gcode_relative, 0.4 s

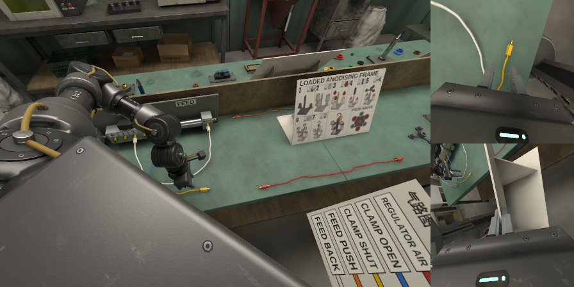R 331 -376 320, 6 62 -79, 53 -69 -50, 3. L 302 270 77, 15 -17 -97, -74 -67 0, 31. Base. Head 33 55. Camera 112 38 737, 48 31 -82, 54 -84 0

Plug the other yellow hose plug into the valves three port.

T1 G91 G1 X0.0 Y0.0 Z0.0 A0.0 B0.0 C0.0 S0.0
T2 G91 G1 X3.9 Y-11.7 Z-5.8 A0.1 B0.0 C-0.7 S31.1
